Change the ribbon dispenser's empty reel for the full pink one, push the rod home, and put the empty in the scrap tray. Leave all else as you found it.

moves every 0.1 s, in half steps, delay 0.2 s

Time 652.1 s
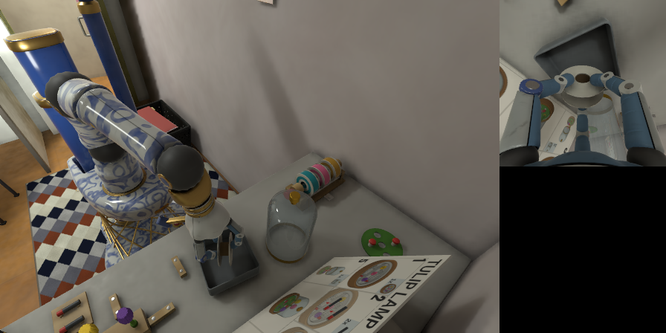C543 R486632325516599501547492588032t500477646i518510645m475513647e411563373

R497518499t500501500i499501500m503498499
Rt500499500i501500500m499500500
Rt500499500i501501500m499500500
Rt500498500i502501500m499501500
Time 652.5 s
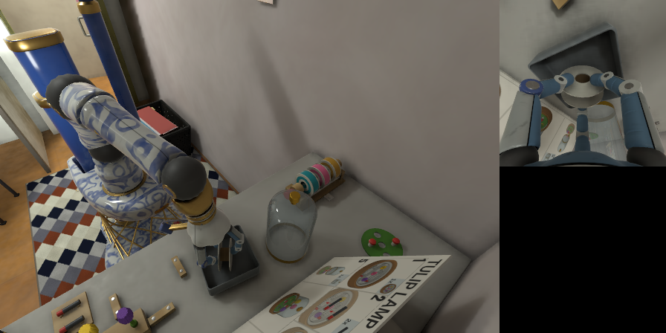C543 R486638325515599501547492588033t500476646i519510645m474514647e411564372

Rt500497500i502502500m499501500
Rt500494500i507505501m496503500
Rt500492501i509506501m495503500
Rm497502500
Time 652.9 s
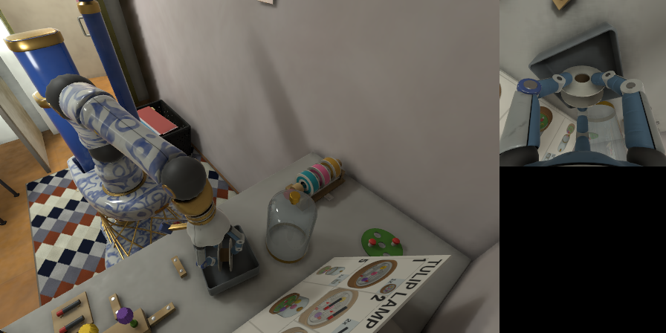C543 R486637325515599501547492588039t500473646i521511645m472515647e411564372

Rt500496500m500501499
Rt500498500i502502500
hold
Rt500499500i501501500
hold
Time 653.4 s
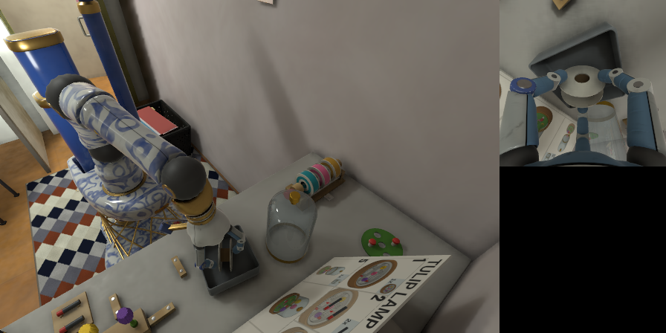C543 R486637325515599501547492588053t500466647i530517646m470518646e411564372

hold
R498480501
R496454504
R487434513
R475428521t500497500i503501500m497501500
R456426538t500492500i507504500m493504500
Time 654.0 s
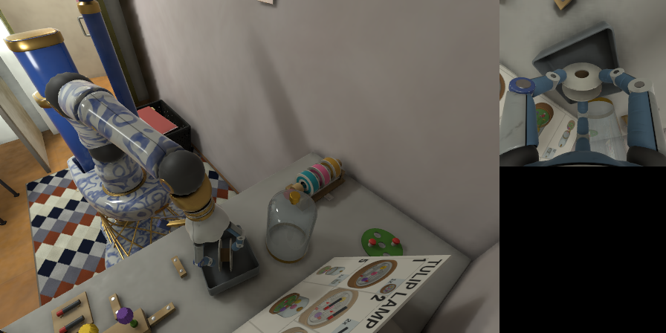C543 R485633325515599501547492588054t500465647i530518646m470518646e411563373

R439430553
R436436559
R440444555501500502500
R454462539
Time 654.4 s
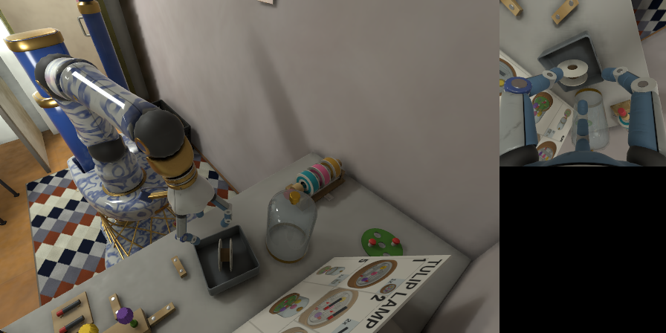C543 R477617332516599500547492588066t500459647i535520646m465520646e403555383

R471478523
R487492509
R497500504
hold
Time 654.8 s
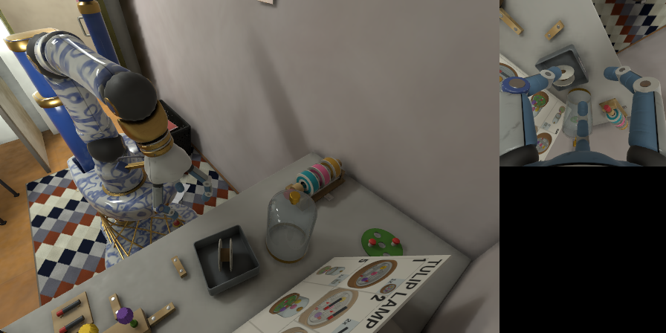C543 R467608341515599500547493588069t500457647i537521646m463521646e396550394

hold
hold
hold
hold
